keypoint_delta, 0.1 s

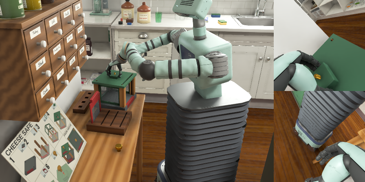R 41 842 1879, 3 94 34, 34 31 -89, 43, tips 13 12 105, 18 67 105, 4 67 106. L -131 663 1504, 1 100 1, 94 0 -34, 47, tips 12 -9 104, 18 -69 105, 3 -69 105. Base. Camera 1583, 0 45 89, 100 0 0

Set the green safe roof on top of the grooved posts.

R500500500499499504502502496t500499500 L498496495516500495486500506t500508499i500491500m500490501 B500500500
